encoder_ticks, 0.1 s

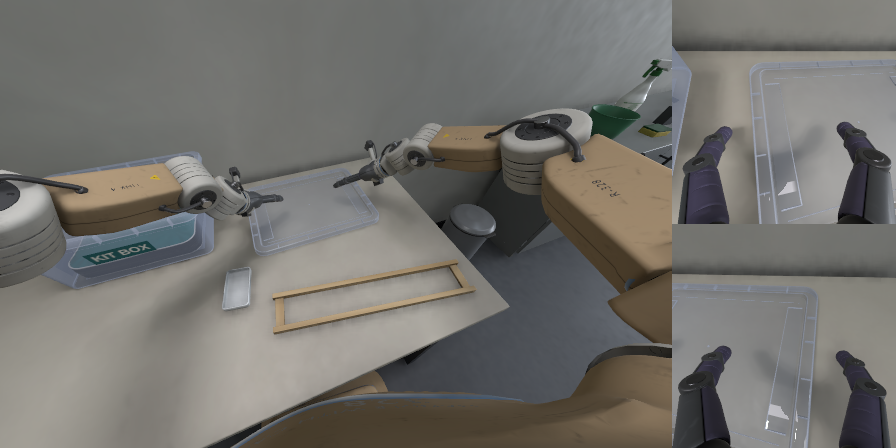R joints 92 25 -121 55 -21 4 -148, 680 -241 852, 63 28 -72, 24 -96 -15, 124, tips 0 -70 146, 0 70 147. L joints 93 3 -119 60 -37 -19 -119, 645 81 853, 68 -14 -72, -3 -99 16, 124, tips 0 70 146, 0 -70 147. Torso joints 453. Base. Head -15 48. Camera 104 -21 1321, 64 -17 -75, -26 -97 0
3092,2328,674,2679,1812,2098,368,124,0,-70,146,0,70,147,3108,2077,697,2733,1633,1835,696,124,0,70,146,0,-70,147,453,0,0,2048,1878,2593

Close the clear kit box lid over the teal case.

3083,2324,674,2671,1817,2097,367,124,0,-70,146,0,70,146,3100,2074,693,2725,1640,1834,693,124,0,70,146,0,-70,146,453,0,0,2048,1879,2593
